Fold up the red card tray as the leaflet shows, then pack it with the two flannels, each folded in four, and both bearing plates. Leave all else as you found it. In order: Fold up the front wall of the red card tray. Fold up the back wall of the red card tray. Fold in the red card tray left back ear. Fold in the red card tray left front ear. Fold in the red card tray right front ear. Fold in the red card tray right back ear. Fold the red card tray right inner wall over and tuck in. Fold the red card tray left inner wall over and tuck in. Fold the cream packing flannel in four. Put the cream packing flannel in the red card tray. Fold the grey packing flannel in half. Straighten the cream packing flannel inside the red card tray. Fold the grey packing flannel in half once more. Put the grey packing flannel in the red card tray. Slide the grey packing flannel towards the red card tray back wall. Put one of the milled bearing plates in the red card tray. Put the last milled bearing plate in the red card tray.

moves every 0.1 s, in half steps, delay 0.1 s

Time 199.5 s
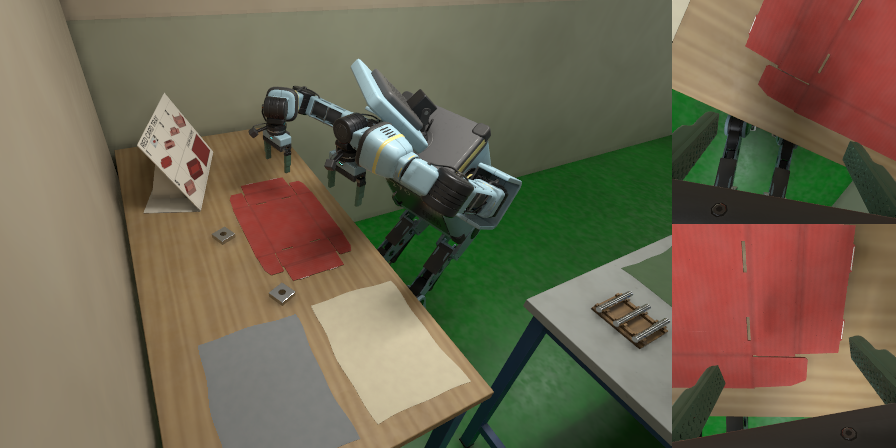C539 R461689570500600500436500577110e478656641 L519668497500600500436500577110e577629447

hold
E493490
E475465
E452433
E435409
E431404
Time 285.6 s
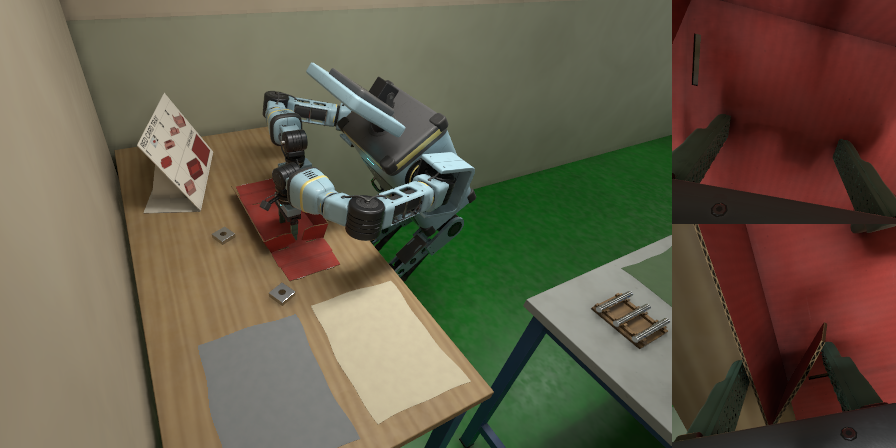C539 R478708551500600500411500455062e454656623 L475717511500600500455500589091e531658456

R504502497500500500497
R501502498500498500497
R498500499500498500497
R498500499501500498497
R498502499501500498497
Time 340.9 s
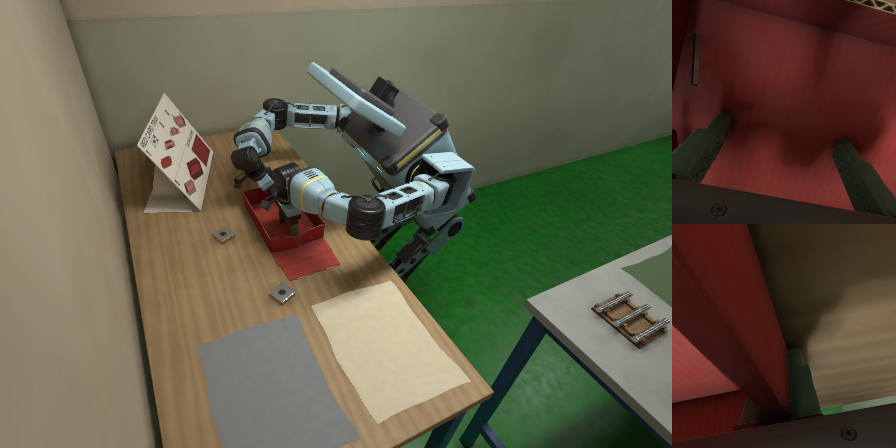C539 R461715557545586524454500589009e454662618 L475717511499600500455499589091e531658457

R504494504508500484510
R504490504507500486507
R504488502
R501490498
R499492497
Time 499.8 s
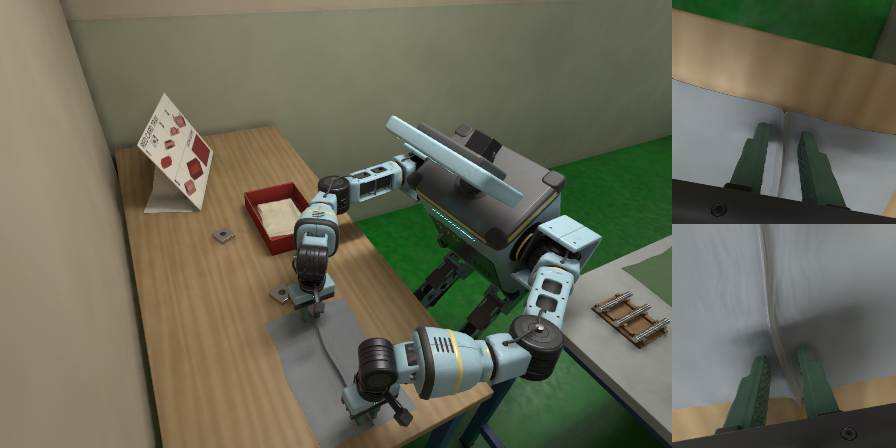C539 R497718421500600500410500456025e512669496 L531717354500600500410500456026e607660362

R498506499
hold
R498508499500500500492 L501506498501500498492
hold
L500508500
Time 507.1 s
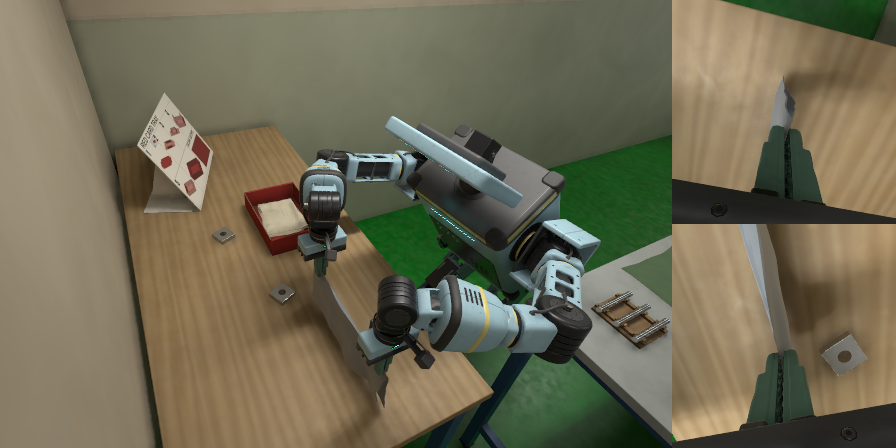C539 R503686433500600500410500456002e507652507 L537686365499600500410499456003e614645361

R523526523494500513500 L523526520494500513500
R523528523492500516500 L523530520492500516500
R523530520491500518500 L523530520491500518500
R523530520491500518500 L523530520491500518500
R523530520492500516500 L524530518493500517500
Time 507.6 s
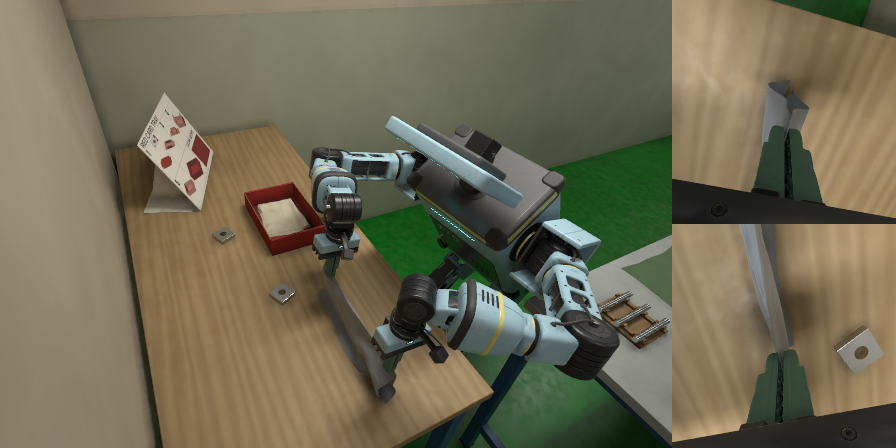C539 R510694439486599493411484457002e504655517 L543694371485599492411484457003e627649355

R524530518492500516500 L525530516493500517500
R524528514492500516500 L526528512491500518500
R524528511493500517500e497504508 L525528509491500518500
R524528511493500517500e499500504 L525528509492500516500e542512491
R524526511491500518500 L525528509492500516500e539512492
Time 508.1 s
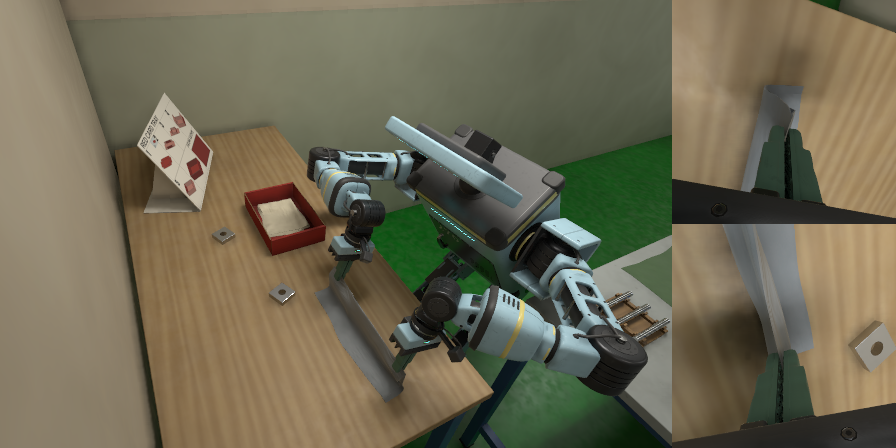C539 R516701442471595486415468458002e503657520 L549701374470594486415467458003e637653352

R524526511492500516500 L524524511492500516500e539514492
R524526511492500516500 L522524510492500516500e536518493
R521524512492500516500 L521524509492500516500e533518493
R519520510493500514500 L521522509493500514500
R518520509494500513500 L519518510493500514500
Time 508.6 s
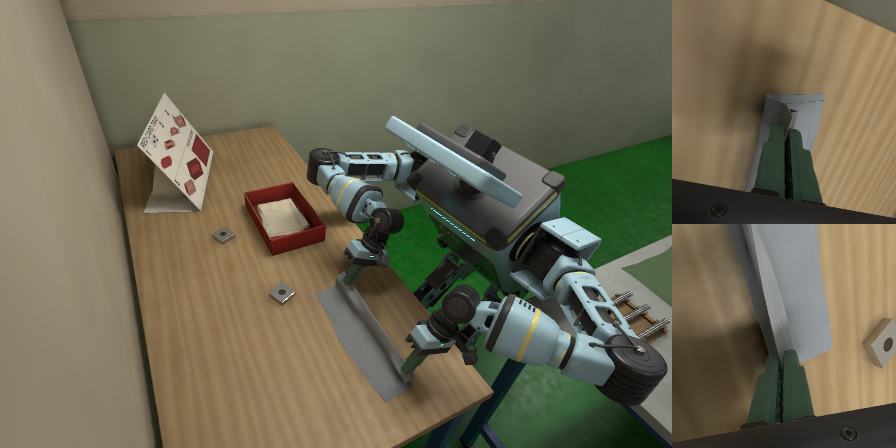C539 R522708445456587478421451462002e503659520 L556708377456587479422451462003e647657350

R518518509494500513500 L519518508492500512500
R515516510494500513500 L516518508493500510500
R514514507495500511500 L513514506495500511500
R513512506496500509500 L513512506496500509500
R511510505497500508500 L511510505495500508500
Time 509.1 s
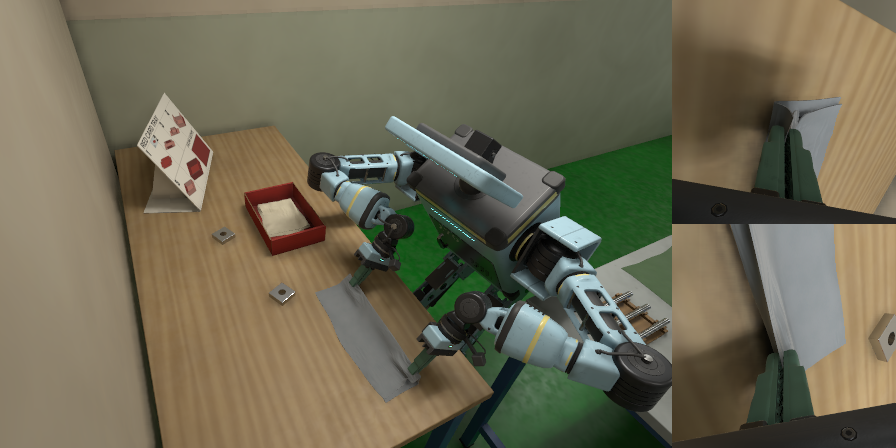C539 R527713447446580473429439465002e503662515 L561713380445579474429439465003e654662349

R508510505497500505500 L509510504496500507500
R505506503498500503500
hold
hold
hold
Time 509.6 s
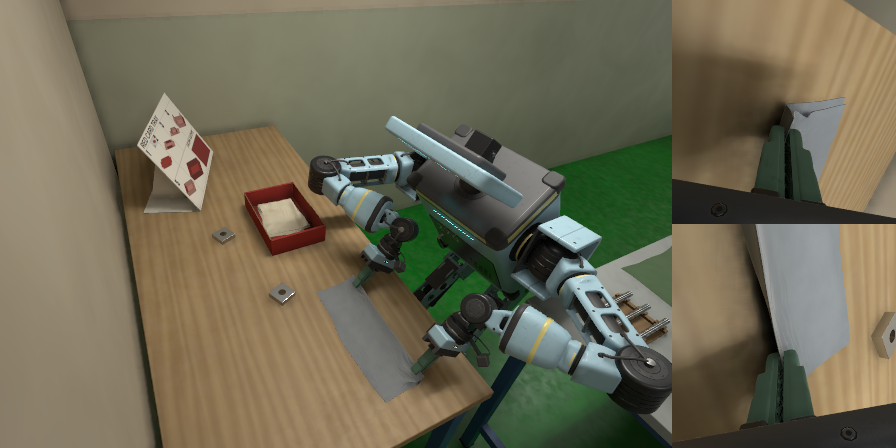C539 R529715448443577472431436466002e504663514 L562714380442577472431436466003e655663349

hold
R497498501500500500513 L500500500500500500513
hold
R500498500
L500498500
R501498498 L500496500
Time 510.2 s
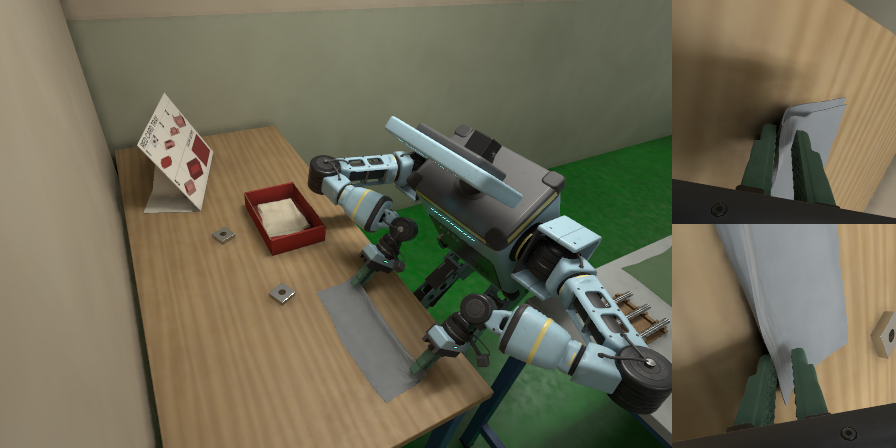C539 R529714448443577472431436466015e504663514 L562714380442577472431436466016e655663349

R502496501 L500496500
R509492504502500497500 L502496501501500498500
R516488508504500493503 L505496503502500497500
R519484510507500490500e503476499 L507496504503498495500
R518480512507500490500e499468504 L508496505503498492500
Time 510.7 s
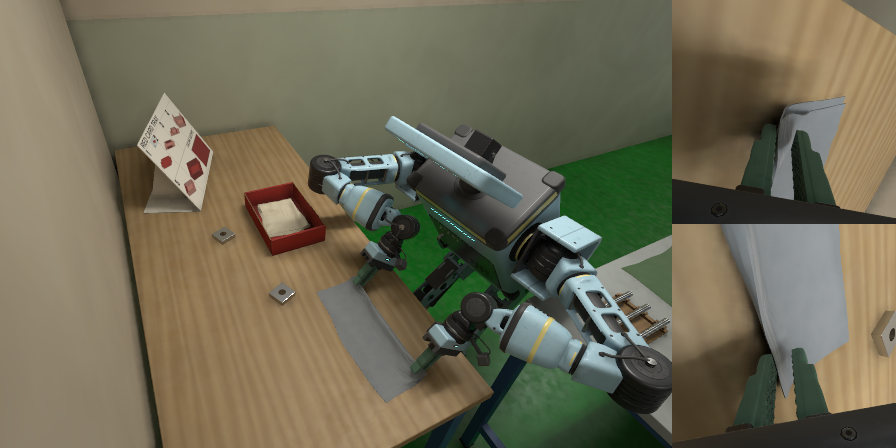C539 R531712449446580473429439465018e504660514 L563713381444578473430437466016e655662349

R511478509506500487500e501470510 L507494507503500492500
R504476508507500486500e499474516 L507494504504500493500
R495468508507500486500e499472523 L507490504504500493500
R488466514508500484497 L508492503504500491500
R478464519509500482500 L506492502504500491500
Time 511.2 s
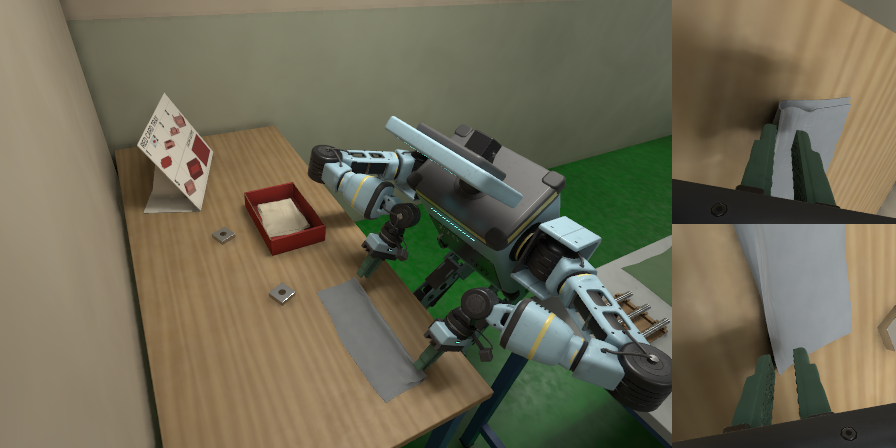C539 R532705452456587479422451461018e503653520 L565711382449583475426444463016e655660349

R471464522509500482500 L506490502504500491503
R469466525508500484500 L506488502504500491500
R468472527507500486500 L504488501507500490500
R464478529506500487500 L504486498505500489500
R459482530506502487497 L503482495505500489504
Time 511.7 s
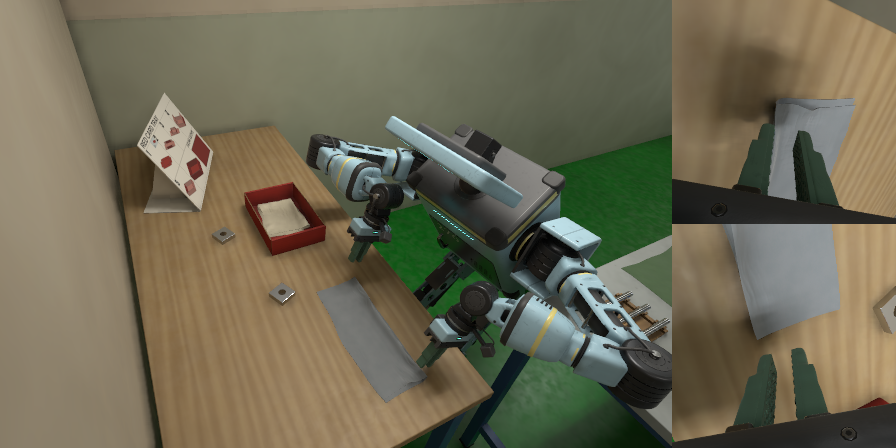C539 R525696459471595485415467458015e502652534 L567708382457588479421453461019e653658349

R456482534504500486500 L500480493505500489500e493480503
R453484536504500486500 L499478490506500487504
R449484538503500488500 L500476488506500487500
R446486539503500488497 L499476487508500488504
R445488540503500488500e506502552 L498474484507500490500e497492501
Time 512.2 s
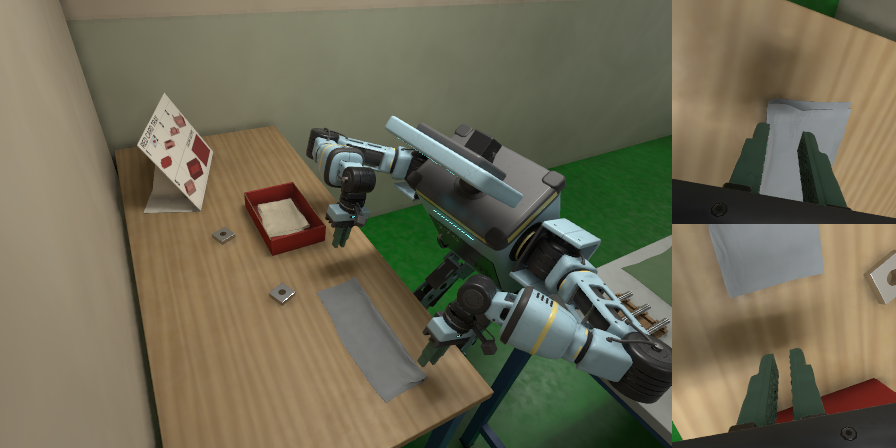C539 R512691469483598489412480457008e502654549 L567702380468593484416464459030e652653350

R445490543502500489500 L497476483505500489503e489488502
R445490543501500491500 L497476483505500489500e485482505
R446494541499500490500 L497478483505500489503e486488503
R448500543500500488500 L498482482505498489500e483492503
R449502545501500491503 L494482480505498489500
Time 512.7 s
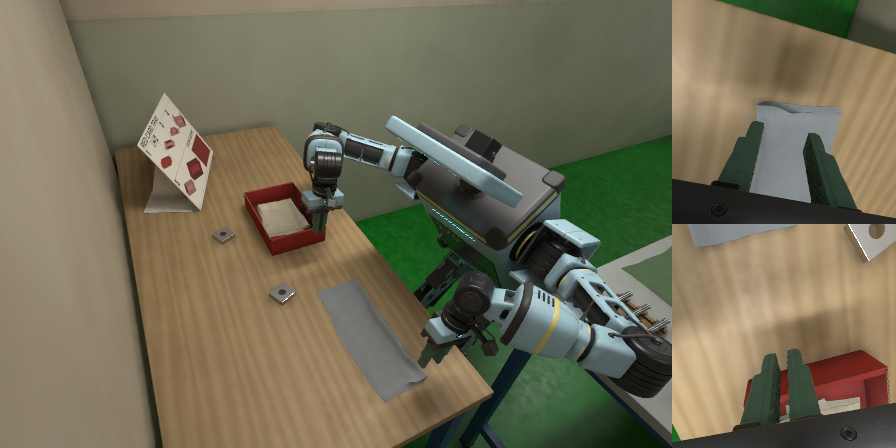C539 R499689480493599489411489457008e504655559 L566696376477597488413474457037e649651351

R448506547500500493503 L493482478505500489500
R447508549498500492491 L493484478504500491505
R448512547498498492500 L491486477505500492500
R453516543498498492500 L489486476505500492500
R463518535499500494500 L489486473503500492500
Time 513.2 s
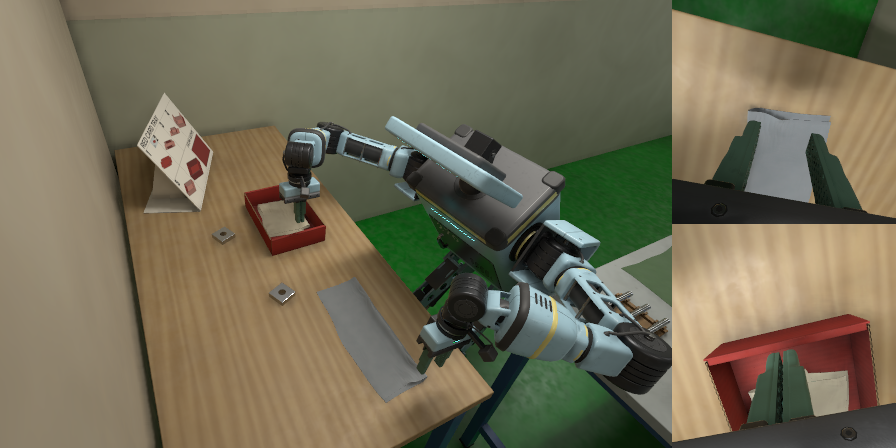C539 R483691494503599488410498456000e507659570 L564691369487599494411486456042e644648351

R470520528499500497500 L490486475503500492504
R479520517499500497500 L489488476503500492500
R489524510 L489490476503500492500
R494530506 L489490476504500493500
R495538504 L488490478503500495503
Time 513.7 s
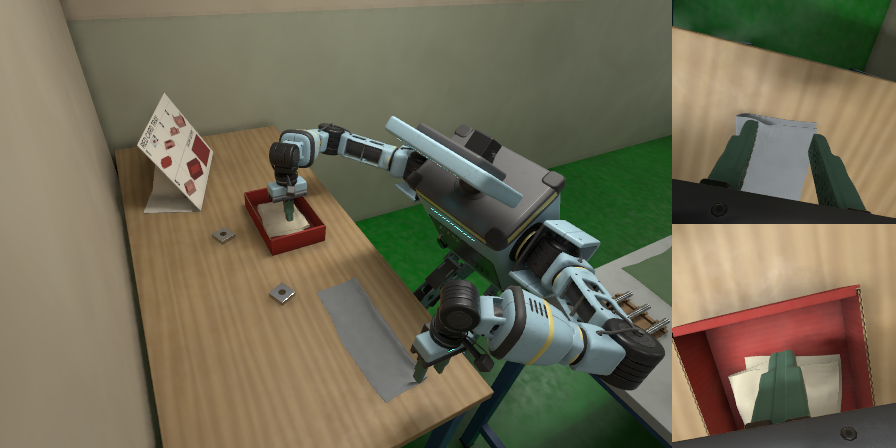C539 R477697500506599488410500456000e508662572 L561688363495600497411494456046e639647352

R495542504e503508507 L490492479502500494500
R496542502e503506507 L492492480502500494500
R499540502 L490494482502500497500
R500536500 L491496485502500497500
R498520499 L495496489
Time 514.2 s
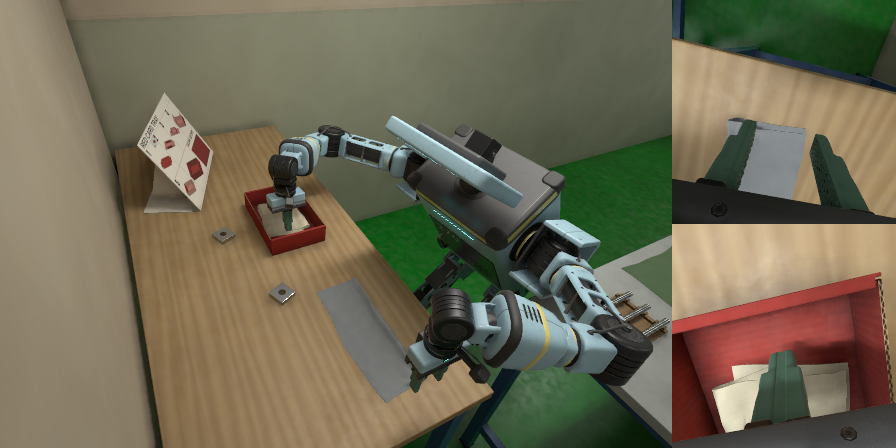C539 R476708501506599488410500456000e508665574 L558686357499600500410499456049e634646354

R500508500
hold
hold
R500502500
R499506502
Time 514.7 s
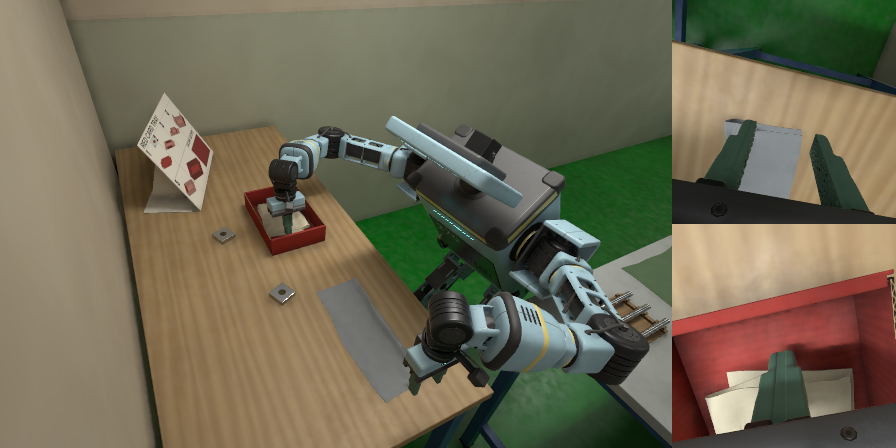C539 R476710501506599488410500456000e508666574 L558685356500600500410500456049e634646354

R501510503
R499512504
R499514504
R499514504
R501510503
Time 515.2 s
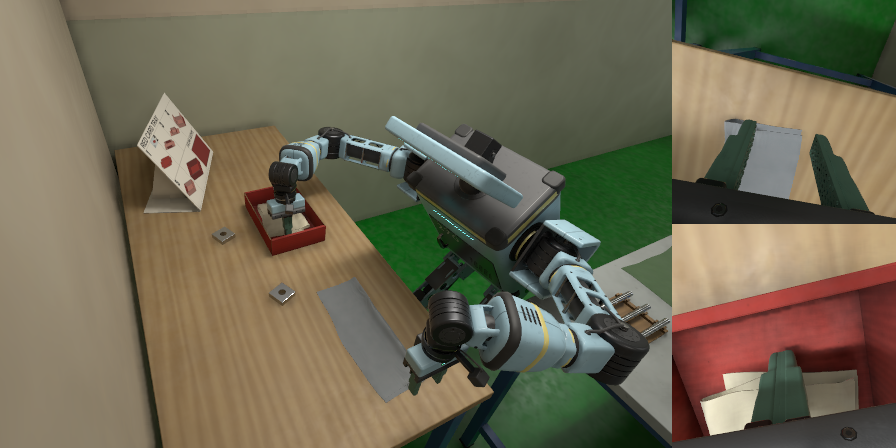C539 R476713502506599488410500456000e509667575 L558685356500600500410500456049e634646354

R501508503
hold
hold
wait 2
R501502498
hold
